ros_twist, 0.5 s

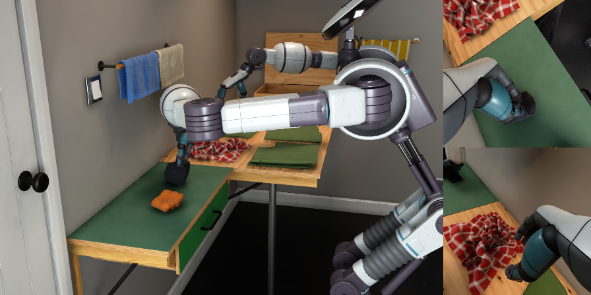R 675 -465 981, -1 0 -100, 91 42 -1, 60, tips 21 17 153, 30 98 154, 6 98 154. L 751 21 862, -2 58 -82, -3 82 58, 0, tips 21 -44 154, 29 -64 155, 3 -60 154. Base. Camera 105 1658 1491, 27 -91 -31, -96 -28 -2

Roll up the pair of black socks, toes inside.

right_twist: {linear: {x: 0.000, y: 0.000, z: 0.000}, angular: {x: 0.00, y: 0.00, z: 0.00}}
right_gripper: {position: 0.060}
right_thumb: {thumb_x: 0.000, thumb_y: 0.000, thumb_z: 0.000}
right_index: {index_x: 0.000, index_y: 0.000, index_z: 0.000}
right_middle: {middle_x: 0.000, middle_y: 0.000, middle_z: 0.000}
left_twist: {linear: {x: 0.003, y: -0.028, z: -0.001}, angular: {x: 0.40, y: 0.02, z: 0.07}}
left_gripper: {position: 0.000}
left_thumb: {thumb_x: 0.000, thumb_y: 0.000, thumb_z: 0.000}
left_index: {index_x: 0.000, index_y: 0.000, index_z: 0.000}
left_middle: {middle_x: 0.000, middle_y: 0.000, middle_z: 0.000}
cmd_vel: {linear: {x: 0.000, y: 0.000}, angular: {z: 0.000}}
